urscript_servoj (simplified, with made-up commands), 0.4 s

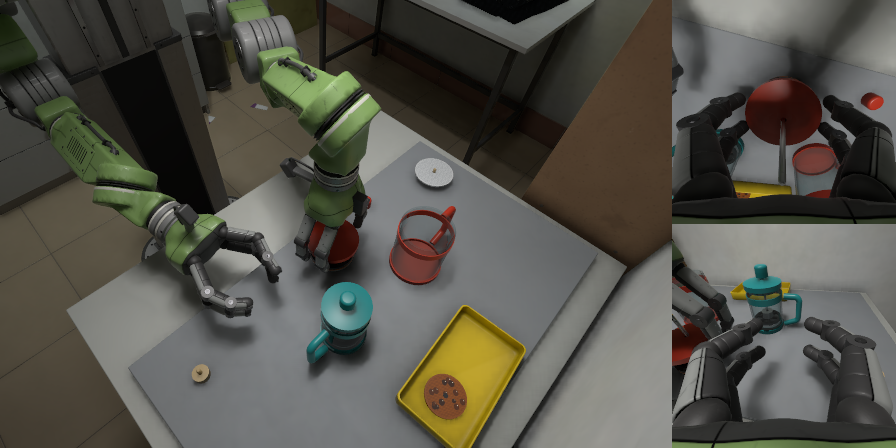R joints 0 -61 83 73 39 -27 64, 579 -150 86, 95 20 -24, 20 -98 -1, 45, tips 18 -31 147, 18 31 146, -18 31 146, -18 -32 146. L joints -21 25 57 31 59 -147 2, 583 2 64, 0 0 -100, -20 98 0, 86, tips 18 51 147, 18 -51 147, -18 -51 146, -18 51 147. Torso joints 691. Base. Camera 825 -265 600, -39 44 -81, 71 70 4
right: servoj([0.0079, -1.0574, 1.4533, 1.2747, 0.6751, -0.4659, 1.1207])
right: rq_move(163)
right: set_thumb([0.018, -0.031, 0.147])
right: set_index([0.018, 0.031, 0.146])
right: set_middle([-0.018, 0.031, 0.146])
right: set_ring([-0.018, -0.032, 0.146])
left: servoj([-0.3714, 0.4289, 0.9873, 0.5426, 1.0355, -2.5633, 0.0382])
left: rq_move(81)
left: set_thumb([0.018, 0.051, 0.147])
left: set_index([0.018, -0.051, 0.147])
left: set_middle([-0.018, -0.051, 0.146])
left: set_ring([-0.018, 0.051, 0.147])
set_torso([0.691])
set_base([0.000, 0.000, 0.0000])

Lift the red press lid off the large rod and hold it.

right: set_middle([-0.018, 0.032, 0.146])
left: servoj([-0.3724, 0.4314, 0.9892, 0.5392, 1.0369, -2.5650, 0.0405])
left: rq_move(105)
left: set_thumb([0.018, 0.043, 0.147])
left: set_index([0.018, -0.043, 0.147])
left: set_middle([-0.018, -0.042, 0.146])
left: set_ring([-0.018, 0.043, 0.147])
